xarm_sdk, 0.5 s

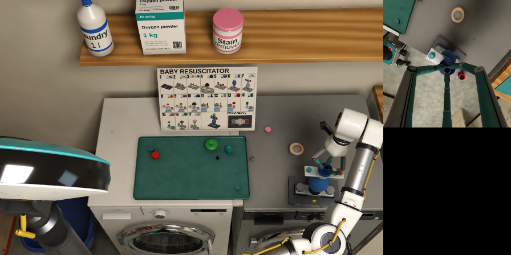R 489 -667 231, 0 0 -100, 2 -100 0, 16, tips 0 -14 199, 13 7 199, -14 8 198. Base. Camera -194 -260 1564, 54 5 -84, 4 -100 -4
arm.set_servo_cartesian([489.2, -667.4, 231.3, -179.8, -0.1, 1.2])
arm.set_gripper_position(79)
arm.move_thumb(0.0, -13.7, 198.5)
arm.move_index(12.7, 6.5, 199.1)
arm.move_middle(-13.5, 7.8, 198.2)
base.move(0.0, 0.0, 0.0)

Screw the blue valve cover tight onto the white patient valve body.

arm.set_servo_cartesian([488.5, -670.1, 230.2, -179.9, 0.1, -73.5])
arm.set_gripper_position(8)
arm.move_thumb(-1.0, -1.7, 193.7)
arm.move_index(-5.5, 1.3, 192.8)
arm.move_middle(4.5, -3.5, 190.1)
